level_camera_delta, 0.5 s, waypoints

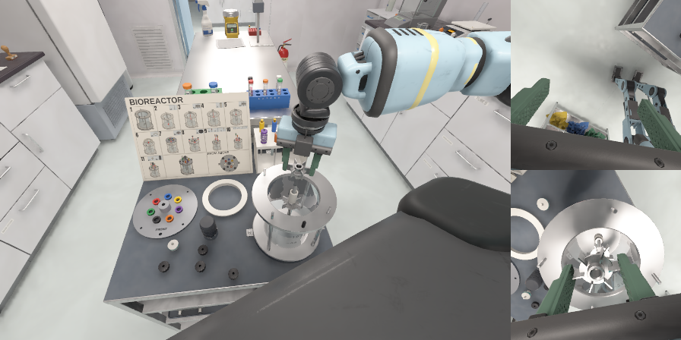R 103 363 344, 0 100 0, 96 0 -29, 53. L -471 235 -55, 0 100 0, 90 0 45, 110. Base. Head -26 47. Camera 621, 0 74 68, 100 0 0

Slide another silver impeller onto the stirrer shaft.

R495506480500500500487 L500500500
